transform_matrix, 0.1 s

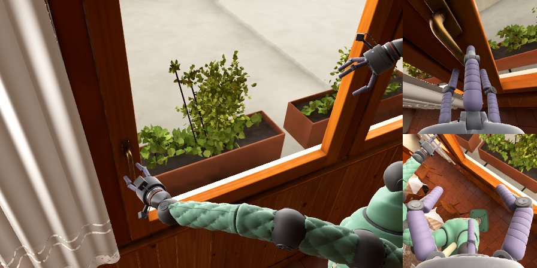R 300 -293 1660, 70 21 -68, 36 -93 9, 102. L 897 90 1376, 79 -58 -22, -59 -81 0, 54. Camera 411 828 2309, 24 -72 -66, -94 -33 1
right matrix: 0.614 0.358 0.704 0.300 0.304 -0.930 0.207 -0.293 0.729 0.087 -0.679 1.660; gripper: 0.102
left matrix: 0.176 -0.590 0.788 0.897 -0.129 -0.807 -0.576 0.090 0.976 0.000 -0.219 1.376; gripper: 0.054

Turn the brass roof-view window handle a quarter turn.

right matrix: 0.613 0.358 0.704 0.299 0.304 -0.930 0.208 -0.293 0.729 0.087 -0.679 1.660
left matrix: 0.172 -0.587 0.791 0.916 -0.125 -0.809 -0.574 0.077 0.977 0.000 -0.212 1.374
